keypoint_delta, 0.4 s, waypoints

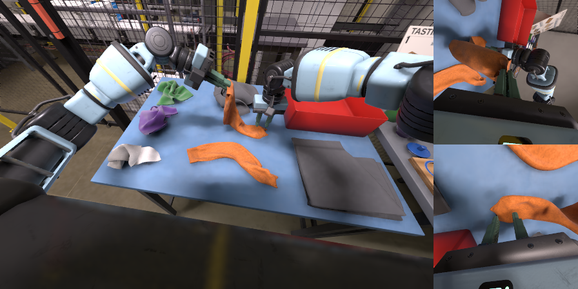R 188 436 418, -1 100 0, -100 -1 9, 29. L 30 265 425, 87 49 -5, 48 -87 -11, 3. Base. Head 8 54. Camera 498, 0 81 58, 100 0 0

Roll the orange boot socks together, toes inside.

R502519503500500500500500500 L500500500498504501502496500 B500500500 E499500
